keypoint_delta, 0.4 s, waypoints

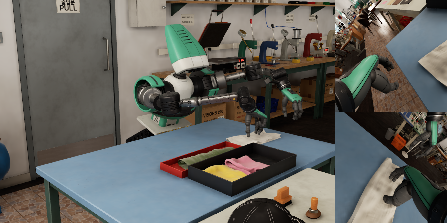R 392 520 1717, -1 100 1, 75 0 67, 53, tips 15 13 124, 24 80 125, 7 81 125, -10 40 66, -22 39 60. L 597 470 1833, -1 100 -1, -56 0 83, 42, tips 15 -18 125, 24 -75 126, 6 -76 126, -10 -40 66, -21 -39 60. Base. Camera 555, 0 23 97, 100 1 0

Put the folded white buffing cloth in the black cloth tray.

R499521498498501498504500504t500500500i500500500m500500500r500500500l500500500 L500500500t500500500i500500500m500500500r500500500l500500500 B500500500
